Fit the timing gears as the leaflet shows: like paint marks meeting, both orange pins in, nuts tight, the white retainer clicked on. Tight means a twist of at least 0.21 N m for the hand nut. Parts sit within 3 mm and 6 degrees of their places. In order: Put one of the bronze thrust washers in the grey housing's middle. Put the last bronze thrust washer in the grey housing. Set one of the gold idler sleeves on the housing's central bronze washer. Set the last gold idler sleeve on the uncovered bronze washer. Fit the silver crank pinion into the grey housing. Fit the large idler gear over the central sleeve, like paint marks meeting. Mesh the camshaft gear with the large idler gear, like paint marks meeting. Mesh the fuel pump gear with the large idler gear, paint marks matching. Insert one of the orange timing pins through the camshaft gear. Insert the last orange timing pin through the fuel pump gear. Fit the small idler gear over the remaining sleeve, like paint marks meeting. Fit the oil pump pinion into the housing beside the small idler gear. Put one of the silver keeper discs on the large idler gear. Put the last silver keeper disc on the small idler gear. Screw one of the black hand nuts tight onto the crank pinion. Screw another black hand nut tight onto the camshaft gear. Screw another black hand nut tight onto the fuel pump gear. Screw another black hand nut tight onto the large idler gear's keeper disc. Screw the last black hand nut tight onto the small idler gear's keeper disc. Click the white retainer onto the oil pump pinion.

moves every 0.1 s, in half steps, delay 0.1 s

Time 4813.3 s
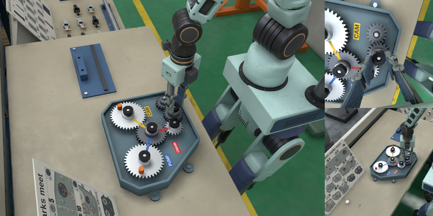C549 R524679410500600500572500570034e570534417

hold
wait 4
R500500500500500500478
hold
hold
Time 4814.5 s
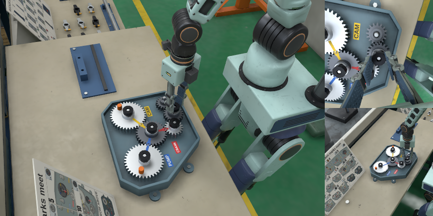C549 R524679410500600500572500570031e570534417

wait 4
R500500500500500500514
R500500500500500500509
hold
hold
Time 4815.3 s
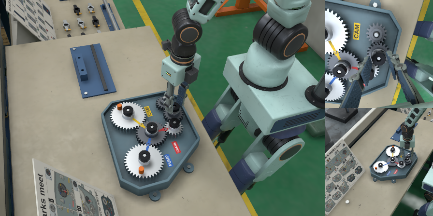C549 R524679410500600500572500570044e570534417

hold
hold
hold
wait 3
R500500500500500500478
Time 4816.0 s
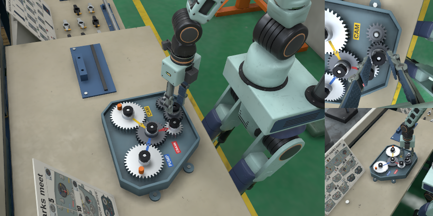C549 R524679410500600500572500570040e570534417

hold
hold
hold
hold
